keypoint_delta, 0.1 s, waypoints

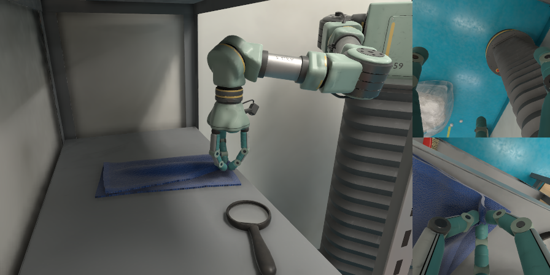R 48 288 617, -1 100 2, 23 2 -97, 5, tips 0 -10 147, 9 6 147, -8 5 147. L 564 124 475, 0 100 0, -90 0 44, 142, tips 0 82 147, 71 -41 147, -71 -41 147. Camera 1275, 0 34 94, 100 0 0

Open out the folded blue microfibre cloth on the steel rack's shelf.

R504504491502500496498500505t500511495i488492493m512492492 L499500500
